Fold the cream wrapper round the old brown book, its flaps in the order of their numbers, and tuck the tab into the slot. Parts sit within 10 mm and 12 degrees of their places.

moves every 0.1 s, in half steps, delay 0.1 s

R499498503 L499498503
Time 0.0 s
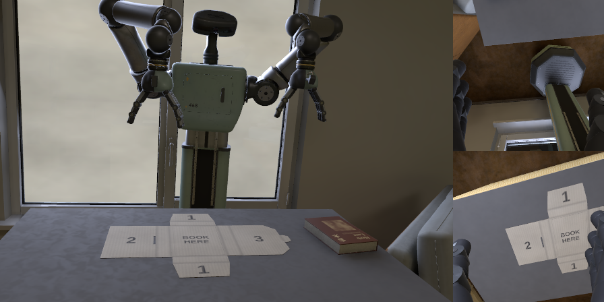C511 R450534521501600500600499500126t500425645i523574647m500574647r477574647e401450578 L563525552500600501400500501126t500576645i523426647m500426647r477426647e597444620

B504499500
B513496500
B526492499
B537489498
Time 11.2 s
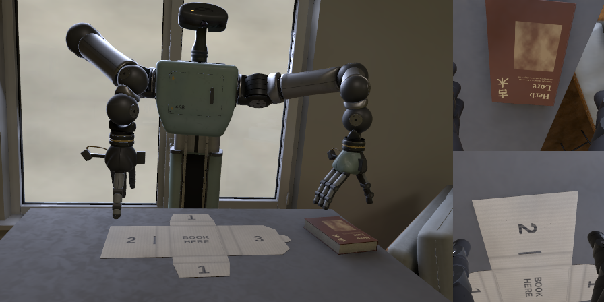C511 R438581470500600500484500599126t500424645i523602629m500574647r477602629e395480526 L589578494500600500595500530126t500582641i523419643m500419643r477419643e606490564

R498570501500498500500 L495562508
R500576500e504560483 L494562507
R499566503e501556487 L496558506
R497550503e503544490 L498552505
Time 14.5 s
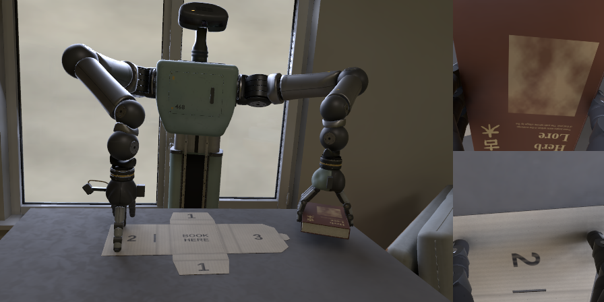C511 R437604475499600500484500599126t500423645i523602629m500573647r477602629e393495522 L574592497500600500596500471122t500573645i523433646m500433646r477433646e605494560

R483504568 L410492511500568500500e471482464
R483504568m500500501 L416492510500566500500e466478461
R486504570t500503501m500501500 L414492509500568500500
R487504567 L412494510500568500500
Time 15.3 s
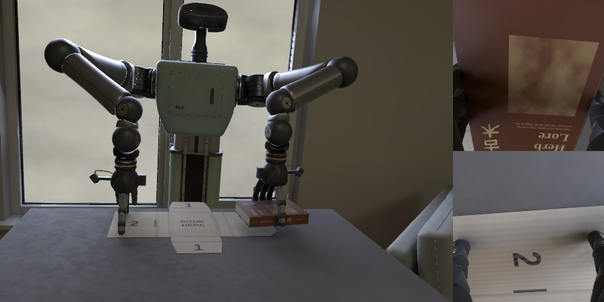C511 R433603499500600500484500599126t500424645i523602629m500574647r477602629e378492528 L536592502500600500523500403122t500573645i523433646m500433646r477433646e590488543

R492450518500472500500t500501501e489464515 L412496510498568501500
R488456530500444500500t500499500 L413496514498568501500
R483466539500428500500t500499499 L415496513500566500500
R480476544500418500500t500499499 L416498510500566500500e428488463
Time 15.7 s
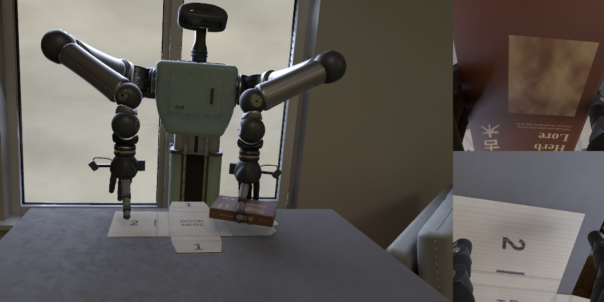C511 R431594503500600500456500590126t500425646i523602629m500574647r477602629e375485532 L517592504500600499471499404122t500573645i523433646m500433646r477433646e577485534

R481480546502414499500 L416498508500566500500e425488466
R481478546503414501500 L414496509498568501500e424492469
R481478546501414502500 L414498511498568501500e424494473
R484478547500414500500e468500523 L417498512500568500500e421494477
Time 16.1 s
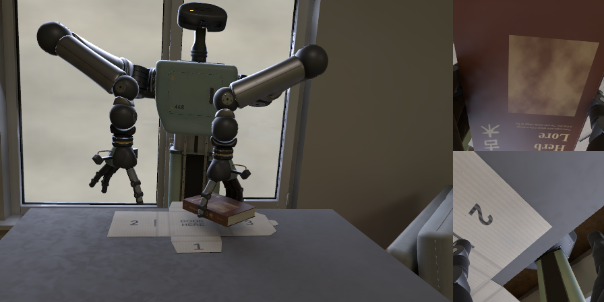C511 R427589513500600500411500545126t500425645i523602629m500574647r477602629e370479537 L499592506500600499427500432122t500573645i523433646m500433646r477433646e561482527

R484480542502422499500 L425500511500564500500e427496483
R484482536503432501500 L434502508499558503500e437498487
R490488525501454502500 L461512504499546503500
R497492516500474500500 L486518503500534500500
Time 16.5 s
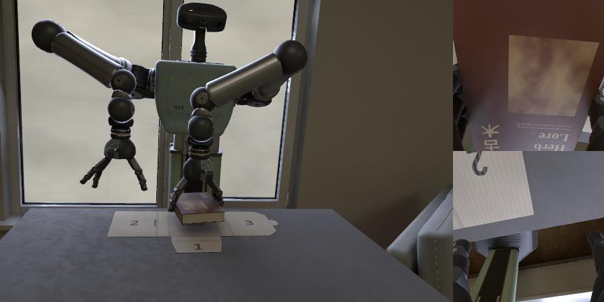C511 R423585521500600500400500492126t500425645i523602629m500574647r477602629e363477542 L483594508500600500404499472122t500573645i523433646m500433646r477433646e546481523

R501496508500488500500 L499512503500518500500
hold
L503496503
hold
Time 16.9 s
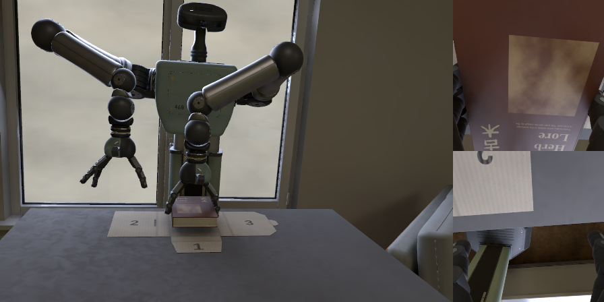C511 R423585522500600499401500483126t500425645i523602629m500574647r477602629e362476543 L482597508500600500401500484122t500573645i523433646m500433646r477433646e542482522

hold
hold
R503500503 L503496501
R505500502 L505496502
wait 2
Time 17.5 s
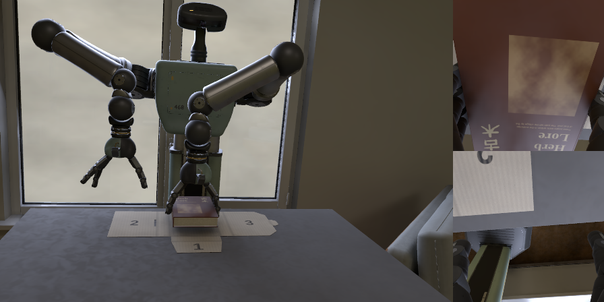C511 R424585522500600500401500484126t500425645i523602629m500574647r477602629e363477543 L482597508500600500401500483122t500573645i523433646m500433646r477433646e543482522

L501496502
hold
L503502501i500517503
L506514498
L507520497
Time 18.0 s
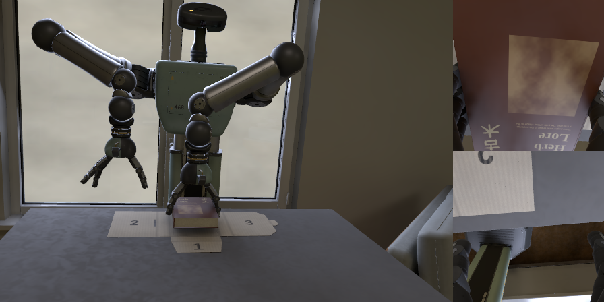C511 R424585522500600500401500484126t500425645i523602629m500574647r477602629e363477543 L483598508500600500401500483122t500573645i523433646m500433646r477433646e543483522

L506516498
L503510501
L501508502
L501506502
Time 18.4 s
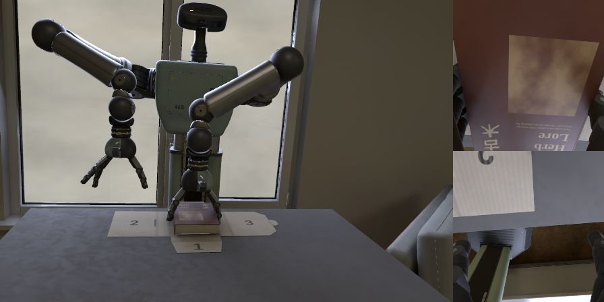C511 R424585522500600500401500484126t500425645i523602629m500574647r477602629e363477543 L484602507500600500401500483122t500573645i523433646m500433646r477433646e543486521

hold
hold
hold
L501496502
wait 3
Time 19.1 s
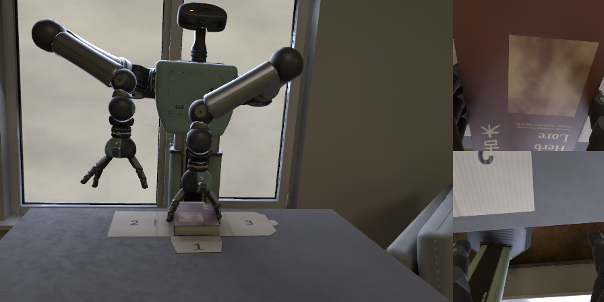C511 R424585522500600500401500484126t500425645i523602629m500574647r477602629e363477543 L484602507500600500401500483123t500573645i523433646m500433646r477433646e543486521

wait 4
L501498502t500482505i500512502m500511502r500511502
Lt500495502i500504501m500503501r500503501
Lt500501500i500499500m500499500r500499500
hold
Lt500500501
Lt500500501i500500501m500500501r500500501
Lt500502500i500497501m500497501r500497501
Lt500505497i500492499m500492499r500492499
Lt500505497i500491498m500491498r500491498
Lt500504496i500495498m500495498r500495498
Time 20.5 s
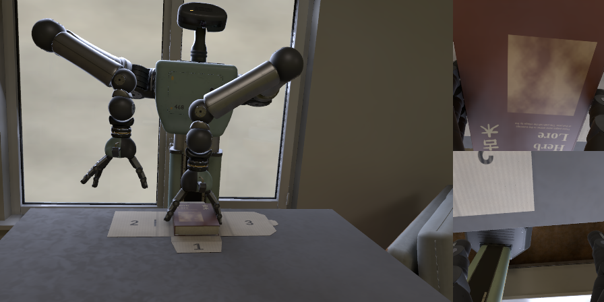C511 R424585522500600500401500484126t500425645i523602629m500574647r477602629e363477543 L483602507500600500401499483126t500579643i523427646m500426646r477426646e543486521

Lt500501499i500499499m500499499r500500499
Lt500498501i500501500m500501500
Lt500497502r500501500
hold
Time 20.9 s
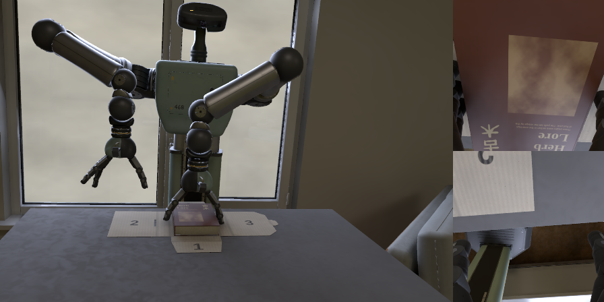C511 R424585522500600500401500484126t500425645i523602629m500574647r477602629e363477543 L483602507500600500401500483126t500582641i523422645m500422645r477423644e543486521

L501494502
L501472502
L503452503
L503444503
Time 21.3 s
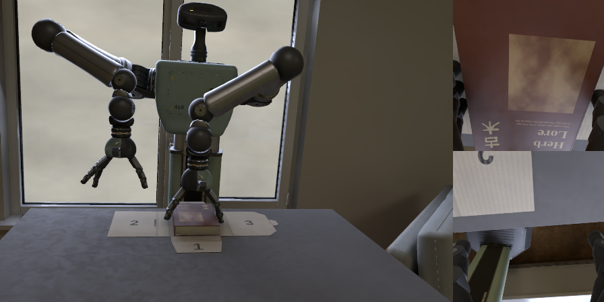C511 R424585522500600500401500484126t500425645i523602629m500574647r477602629e363477543 L483600507500600500401500483126t500579643i523423645m500422645r477423644e543485522

L501450502
L501472502
hold
hold
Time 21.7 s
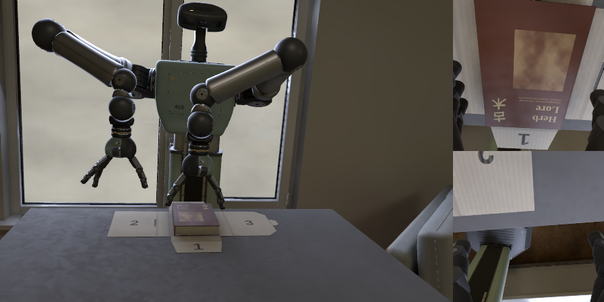C511 R424585522500600500401500484126t500425645i523602629m500574647r477602629e363477543 L484590507500600500401500483126t500579643i523423645m500422645r477423644e545479524

L501498502
Li500495498m500501500r500495498
Lt500498501i500488494m500502501r500490495
Lt500497502i500482490m500503502r500483491
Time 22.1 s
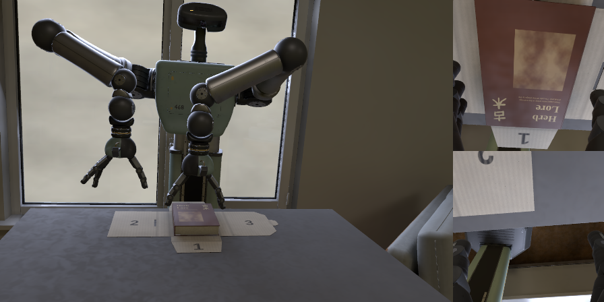C511 R424585522500600500401500484126t500425645i523602629m500574647r477602629e363477543 L484590507500600500401500483126t500579643i523420644m500423645r477420644e545479524

Lt500497502i500482488m500503502r500481488
Li500486490r500485490
Lr500491493
hold
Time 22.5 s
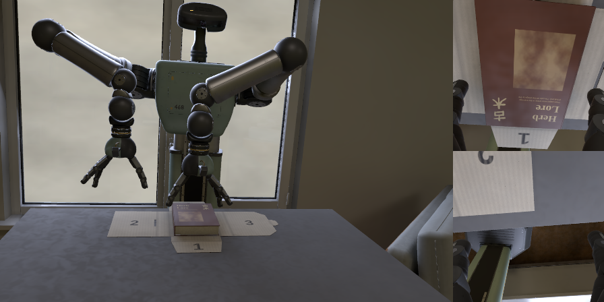C511 R424585522500600500401500484126t500425645i523602629m500574647r477602629e363477543 L484590507500600500401500483126t500576645i523399631m500426647r477400631e545479524

Li500499499
R503498503t500502500m500498500 L504498499t500497500m500502500
R512500510t500506500m500495500 L508498488t500494500m500506500
R525502521501500502500t500509500m500492500 L513498474t500492500m500509500
R541504534t500510500m500490500 L520498456502500499500t500490499m500510499
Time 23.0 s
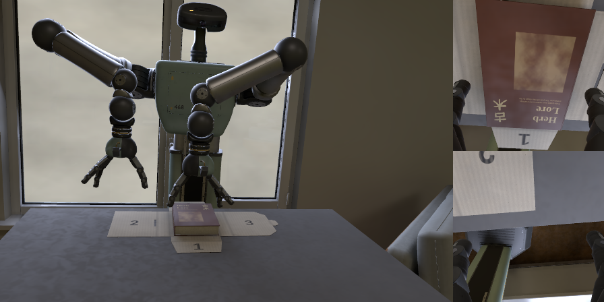C511 R425585523500600500401500484126t500427645i523602629m500571647r477602629e364477542 L484590506500600500401500483126t500573645i523399630m500429647r477399631e546479524

R555504543499500503500t500510499m500490499 L527498441501500497500t500490499m500510499
R563506547t500508499m500490499 L532498432t500492500m500510500
R567508552t500507500m500490500 L533498428499502498500t500493500m500510500
R565508552499500503500t500506500m500490500e580498463 L533498428t500494500m500511500
